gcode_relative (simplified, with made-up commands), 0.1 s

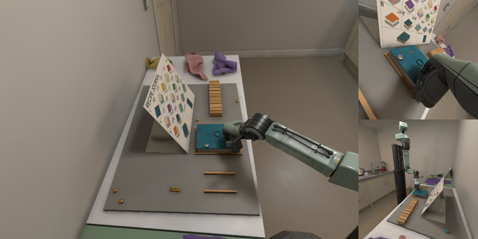R 429 -307 45, 1 -3 -100, 43 -90 3, 3, tips 22 40 128, 24 71 131, 8 52 80, -13 49 72. Base. Camera 499 372 817, 15 -73 -67, -99 -12 -8

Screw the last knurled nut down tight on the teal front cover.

G91 G1 X0.0 Y0.0 Z0.0 A0.0 B0.0 C-5.7 S0.3
M100 (ring) 0.0 0.6 -1.1
